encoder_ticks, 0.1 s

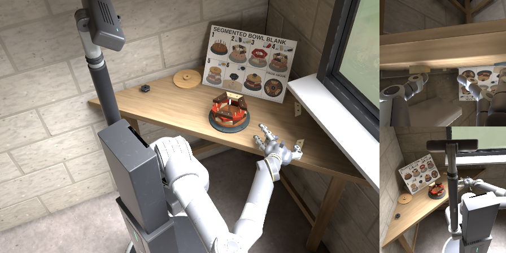R joints 107 95 72 136 59 -20 124, 562 -104 38, 82 38 -42, -37 92 11, 69, tips 0 -47 175, 30 125 157, 0 45 178, -30 122 159. Torso joints 741. Base. Camera -348 -732 1355, 37 55 -75, 79 -61 -6
3266,3124,2871,3601,2715,1822,3460,69,0,-47,175,30,125,157,0,45,178,-30,122,159,741,0,0,2048

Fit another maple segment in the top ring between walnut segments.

3286,3144,2866,3635,2695,1791,3481,69,0,-46,175,30,125,157,0,46,178,-30,126,156,741,0,0,2048
